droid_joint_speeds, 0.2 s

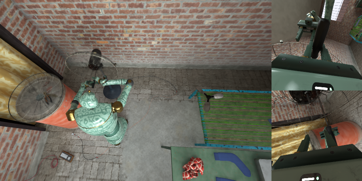R joints 95 37 -84 123 54 -54 -27, 525 23 1066, 60 69 -41, -18 -39 -90, 50. L joints 51 21 -43 62 -51 101 139, 521 58 990, -21 -85 48, -9 -47 -88, 26. Torso joints 270. Base. Camera -298 -416 2359, 40 -3 -91, -17 -98 -4

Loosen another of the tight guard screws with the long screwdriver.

[0.07, 0.14, -0.28, -0.06, 0.45, 0.82, -1.02, 0.54, 0.00, 0.00, 0.00, 0.00, 0.00, 0.00, 0.00, 1.00, 0.000, 0.000, 0.000, 0.00]
